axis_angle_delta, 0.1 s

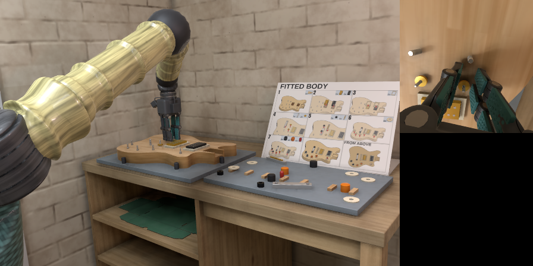R 920 37 963, 0 0 -100, 94 -33 0, 24. Camera -277 -815 1257, 84 51 -20, 50 -86 -6

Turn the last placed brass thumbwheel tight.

position: -0.6 0.1 0.0; rotation: 0.00 0.00 1.00 27.5
